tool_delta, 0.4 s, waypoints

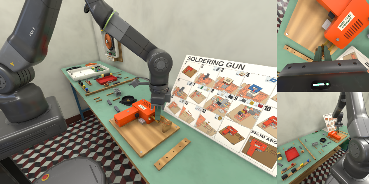R 61 332 411, 0 100 1, 17 -1 98, 8. Base. Camera 402, -3 47 88, 100 5 0

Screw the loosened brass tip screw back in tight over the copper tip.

R499499501500500500492 B500500500
